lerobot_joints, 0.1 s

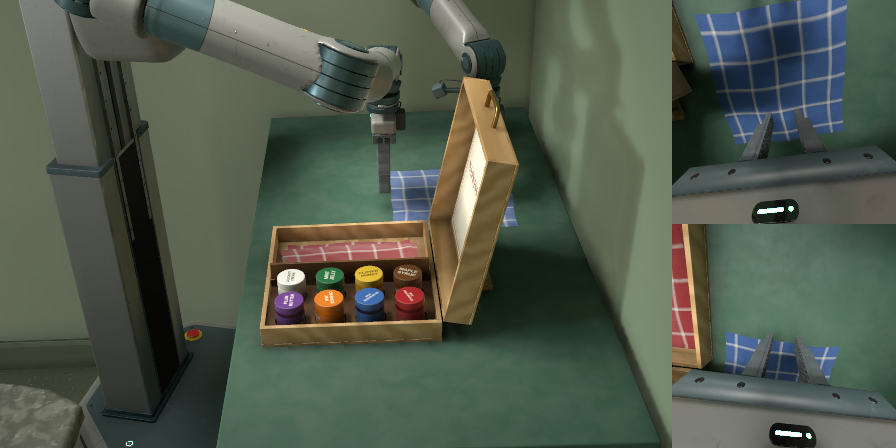R joints 71 4 -108 94 -111 74 -98, 477 78 846, -1 -1 -100, -23 97 0, 40. L joints 71 21 -97 73 77 -71 68, 669 121 845, 0 -1 -100, -23 97 0, 40. Torso joints 847. Base. Camera 811 -1515 1751, -23 82 -52, 97 24 -5
{"right_j1.pos": 71.2, "right_j2.pos": 4.4, "right_j3.pos": -107.5, "right_j4.pos": 93.8, "right_j5.pos": -110.7, "right_j6.pos": 73.6, "right_j7.pos": -97.7, "right_grip.pos": 31, "left_j1.pos": 70.7, "left_j2.pos": 21.1, "left_j3.pos": -97.5, "left_j4.pos": 72.6, "left_j5.pos": 76.6, "left_j6.pos": -71.0, "left_j7.pos": 68.0, "left_grip.pos": 31, "t1.pos": 847.3, "forward.pos": 0.0, "left.pos": 0.0, "turn_left.pos": 0.0}

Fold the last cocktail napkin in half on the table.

{"right_j1.pos": 70.7, "right_j2.pos": 2.8, "right_j3.pos": -107.2, "right_j4.pos": 87.2, "right_j5.pos": -109.6, "right_j6.pos": 72.1, "right_j7.pos": -102.6, "right_grip.pos": 31, "left_j1.pos": 70.0, "left_j2.pos": 18.8, "left_j3.pos": -96.5, "left_j4.pos": 64.4, "left_j5.pos": 77.6, "left_j6.pos": -70.1, "left_j7.pos": 62.0, "left_grip.pos": 31, "t1.pos": 847.3, "forward.pos": 0.0, "left.pos": 0.0, "turn_left.pos": 0.0}
